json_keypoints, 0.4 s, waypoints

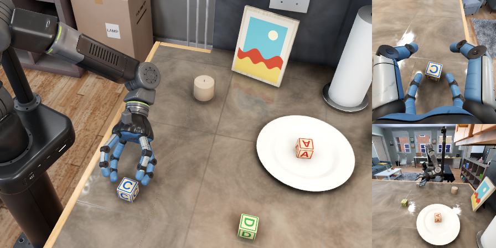R 478 30 73, 37 -82 -43, -77 -1 -63, 90, tips 0 -53 147, 53 0 147, 0 53 147, -53 0 147. Camera 868 -344 824, -35 58 -74, 86 52 0
{"arm": {"points": [434.2, 128.9, 124.7, 520.4, 30.6, 107.4, 435.7, 29.6, 37.8], "thumb": [0.0, -52.9, 146.6], "index": [52.9, -0.1, 146.6], "middle": [0.1, 52.8, 146.5], "ring": [-53.1, -0.1, 146.6]}}

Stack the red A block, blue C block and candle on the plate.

{"arm": {"points": [439.3, 117.2, 102.6, 526.0, 19.1, 85.4, 440.9, 18.2, 15.4], "thumb": [0.0, -53.1, 146.6], "index": [53.7, -0.1, 146.6], "ring": [-53.4, -0.1, 146.6]}}
